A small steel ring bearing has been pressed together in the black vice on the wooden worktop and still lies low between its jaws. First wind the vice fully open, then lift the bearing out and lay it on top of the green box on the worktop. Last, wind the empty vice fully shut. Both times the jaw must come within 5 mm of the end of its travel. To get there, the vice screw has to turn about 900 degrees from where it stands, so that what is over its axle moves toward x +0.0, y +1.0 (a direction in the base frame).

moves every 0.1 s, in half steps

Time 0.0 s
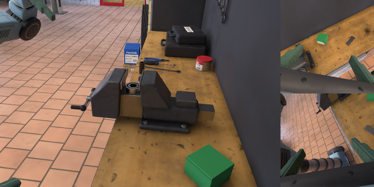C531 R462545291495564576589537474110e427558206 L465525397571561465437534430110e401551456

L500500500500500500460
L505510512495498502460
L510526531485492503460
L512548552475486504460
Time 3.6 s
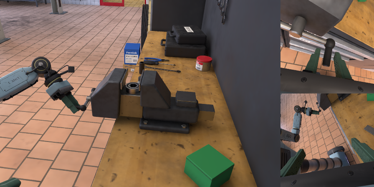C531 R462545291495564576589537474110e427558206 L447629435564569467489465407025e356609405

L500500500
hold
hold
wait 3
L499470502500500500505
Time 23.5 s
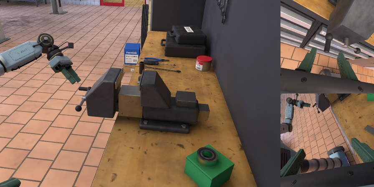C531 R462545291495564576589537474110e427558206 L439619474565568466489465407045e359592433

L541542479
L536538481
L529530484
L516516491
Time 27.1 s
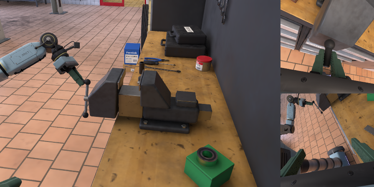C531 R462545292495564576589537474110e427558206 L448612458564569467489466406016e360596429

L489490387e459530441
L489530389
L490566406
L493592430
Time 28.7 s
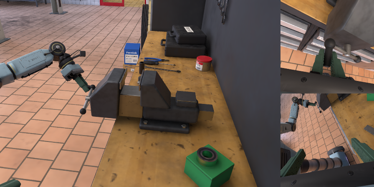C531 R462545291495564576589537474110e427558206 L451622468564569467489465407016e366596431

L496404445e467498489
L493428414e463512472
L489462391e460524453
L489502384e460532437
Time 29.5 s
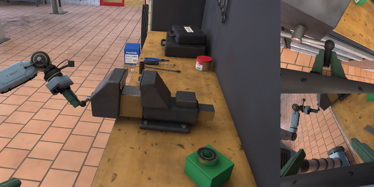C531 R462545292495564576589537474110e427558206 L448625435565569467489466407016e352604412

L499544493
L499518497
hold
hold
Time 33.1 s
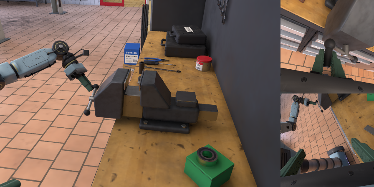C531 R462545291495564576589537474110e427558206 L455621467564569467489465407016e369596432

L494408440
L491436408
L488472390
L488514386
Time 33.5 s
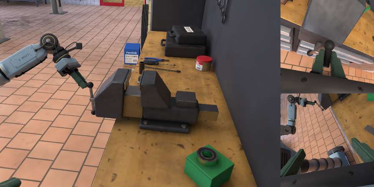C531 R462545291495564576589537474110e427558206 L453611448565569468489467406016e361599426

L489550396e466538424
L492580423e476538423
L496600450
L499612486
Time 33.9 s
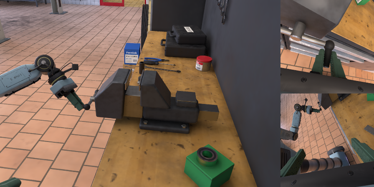C531 R462545292495564576589537474110e427558206 L452629435565569468489467406016e355606412

L504610518
L507596554
L512574582499500502500e550498537
L514540604e558488557
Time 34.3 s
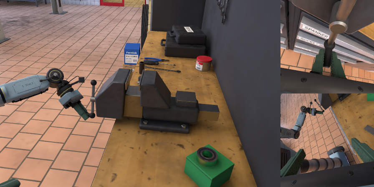C531 R462545291495564576589537474110e426558206 L454646448565568466488465407016e362607414

L515504613e557474570
L514460606e547462572
L512428586e533458564
L508418552e513468543
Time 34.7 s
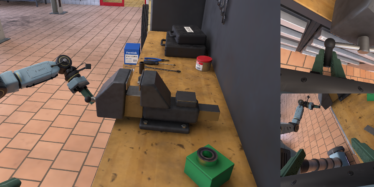C531 R462545291495564576589537474110e426558206 L457637467565568466489465407016e372600428

L504428523
L501454510
hold
hold
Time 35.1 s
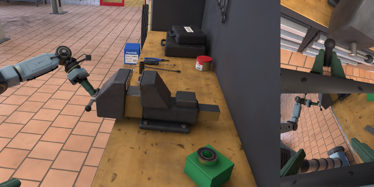C531 R462545291495564576589537474110e427558206 L457629469564569466488465407016e371597431

hold
L501466503
L500434496
L499414470
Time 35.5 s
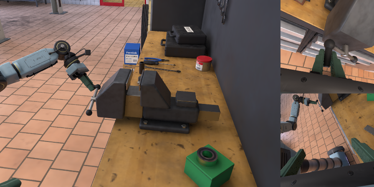C531 R462545291495564576589537474110e427558206 L457621467564569467489465407016e370596432

L494414440e473504487
L490438410e467520468
L488468390e462528454
L488510386e461534438
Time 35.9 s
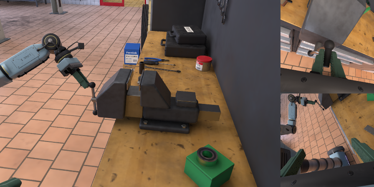C531 R462545291495564576589537474110e427558206 L455611448565569468489467406016e363599427

L490548394e462536429
L493580418e469534428
L495600447e481530435
L500610484
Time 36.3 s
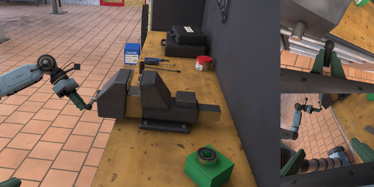C531 R462545292495564576589537474110e427558206 L454629434565569468489466406016e357606412

L503610515
L508596552
L511578579
L514544604e557488554
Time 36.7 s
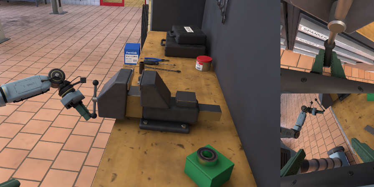C531 R462545291495564576589537474110e426558206 L456646447565568466488465407016e362607414

L515506613e559476567
L515462609e550464571
L513430592
L507404561
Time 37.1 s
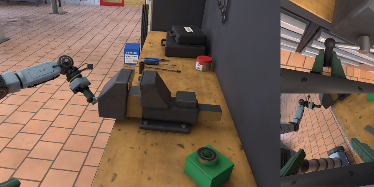C531 R462545291495564576589537474110e427558206 L459636467565568466489465407016e373600428

L505392532
L500388496e486480517
L497392464e478494499
L493416430e468508484
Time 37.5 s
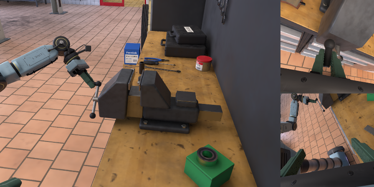C531 R462545292495564576589537474110e427558206 L458615462564569467489466407016e370596432

L490442406e463520468
L489482389e461530451
L488518386e461534438
L489558400e465538428
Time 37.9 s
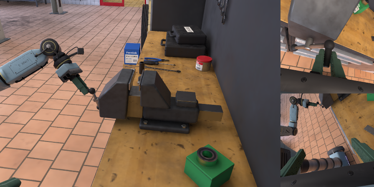C531 R462545292495564576589537474110e427558206 L456615440565569468489467406016e362602423

L493584425
L497606460
L500614491
L505606528
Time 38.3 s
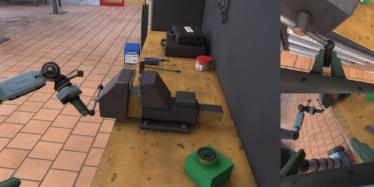C531 R462545292495564576589537474110e427558206 L456636436566568467489466407016e358607411

L509592558e538506514
L512568586e552496538
L514534606e557480559
L515492613e554468571
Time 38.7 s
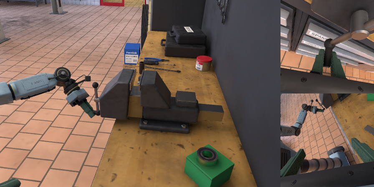C531 R462545291495564576589537474110e426558206 L459647455565568466488465407016e368606419

L513454608e547460572
L510420581e529458559
L507400554e512460548
L504390518e492472530
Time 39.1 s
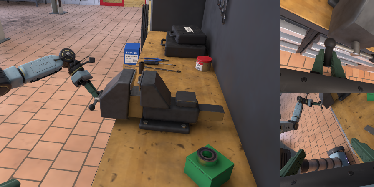C531 R462545291495564576589537474110e427558206 L461629468564569466489465407016e375598431

L502388488e481484514
L497400452e471496498
L493420421e467508482
L490456398e462524461
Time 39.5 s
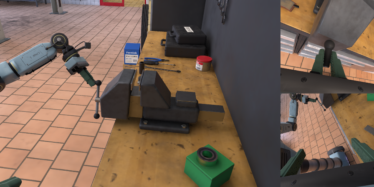C531 R462545292495564576589537474110e427558206 L460611456565569468489466406016e369597431

L488494386e461534446
L489538391
L490566410
L494576444
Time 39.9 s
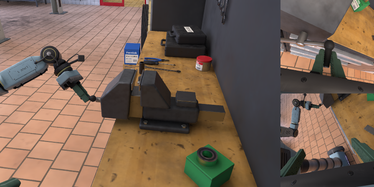C531 R462545291495564576589537474110e427558206 L458620436565569467489466407016e361604419

L497572473
L499546490
hold
hold
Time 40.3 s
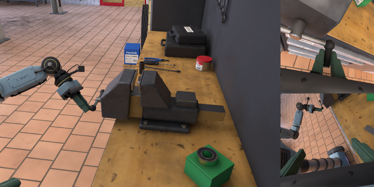C531 R462545291495564576589537474110e427558206 L458628434565568467489466407016e359606414

hold
L500534500
L500566504
L504584530e521512491
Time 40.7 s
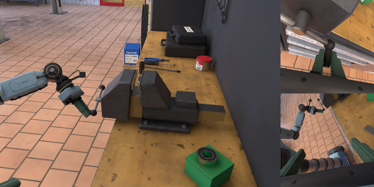C531 R462545291495564576589537474110e427558206 L458636435565568467488465407016e359607412

L507586557
L512564589
L514534606
L515490613e555470565
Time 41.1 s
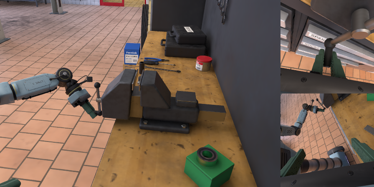C531 R462545291495564576589537474110e427558206 L461647454565568466488465407016e369606419

L514454606
L511422584
L509400558
L505390521e495472529
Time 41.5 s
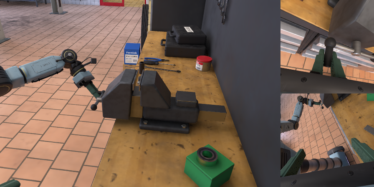C531 R462545291495564577589537474110e426558206 L463630467564569466488465407016e376597432

L502386492e485484515
L496398457e474498497
L493416425
L490450398
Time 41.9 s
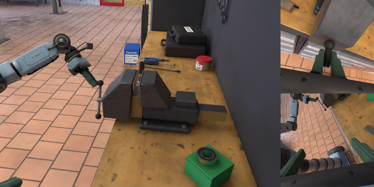C531 R462545292495564576589537474110e427558206 L462612456564570467489466406016e370597432

L489486387
L489530389
L491564404e467542427
L494594433
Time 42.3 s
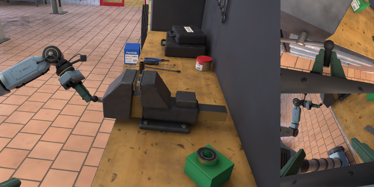C531 R462545292495564576589537474110e427558206 L460620435565569468489466406016e362604420

L499608465
L502610501
L507604533
L509588567e542502519
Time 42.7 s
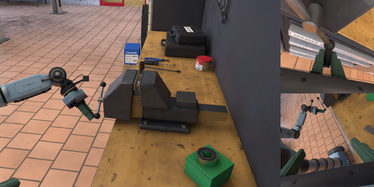C531 R462545291495564576589537474110e426558206 L461642439565568467488466407016e363608413

L512560594e556492540
L514522611e557476559
L515484613e554464571
L514444599e541458566
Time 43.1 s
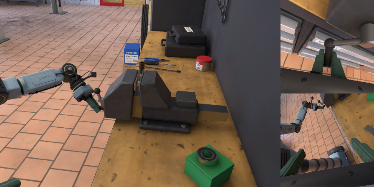C531 R462545291495564576589537474110e426558206 L464644461565568466489465407016e374603424

L509414578e525456557
L507394545e506464542
L504386514e491472529
L499392477e478486511
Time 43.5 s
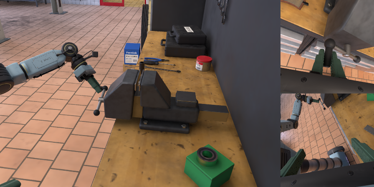C531 R462545291495564576589537474110e427558206 L465622466564569466489465407016e376596434

L496404445e469500494
L491432413e465516476
L489462391e462528461
L489504384e462536445
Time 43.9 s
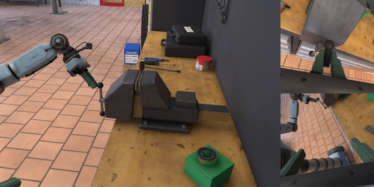C531 R462545291495564576589537474110e427558206 L463611447565569468489467406016e369598429

L488544393
L492576416
L495598443
L500608479
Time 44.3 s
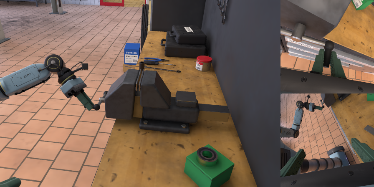C531 R462545292495564576589537474110e427558206 L462628434565569468489467406016e362606416

L502610508e510518474
L507600545e530510499
L510584572e546498525
L514550599e555484549
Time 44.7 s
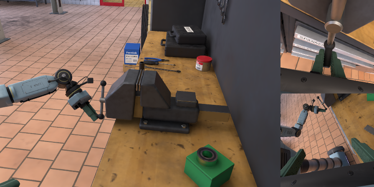C531 R462545291495564576589537474110e426558206 L464646445565568466488465407016e368607416

L515514613e557472561
L515468609e549462568
L513436592e536456563
L508424559e519464545
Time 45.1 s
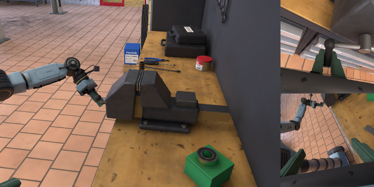C531 R462545291495564576589537474110e427558206 L467638465565568466489465407016e378600429

L504426530
L502456513
L500482504
hold
hold
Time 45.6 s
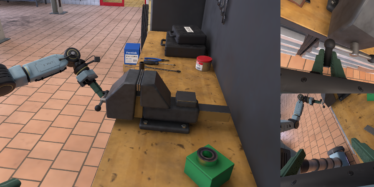C531 R462545291495564576589537474110e427558206 L467631467565569467489465407016e378597433

L499496502500500500518
hold
hold
L500502500
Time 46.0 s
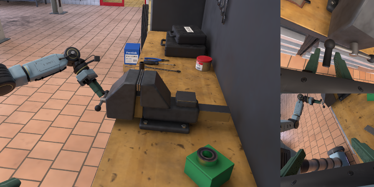C531 R462545291495564576589537474110e427558206 L467630468565569467488466407034e378597433

L497498501500500500540
L482480508500500500540
L463460514500498500540
L438442500500500500540
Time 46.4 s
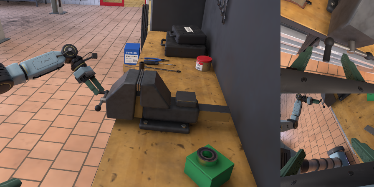C531 R462545291495564576589537474110e426558206 L463626469565569467489466407074e375596434

L421434477500500500536e433502481
L422442450e428512465
L433454435e432516458
L450468442
